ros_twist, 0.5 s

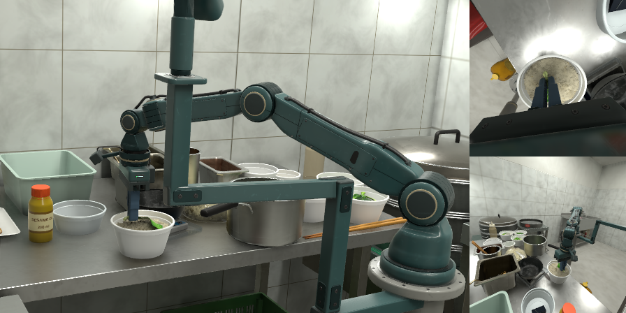R 540 355 893, 0 0 -100, 99 -16 0, 5. Camera -854 919 1409, 84 -50 -24, -49 -87 7

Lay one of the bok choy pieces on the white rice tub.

twist: {linear: {x: 0.001, y: 0.000, z: -0.004}, angular: {x: 0.00, y: 0.00, z: -0.02}}
gripper: {position: 0.026}
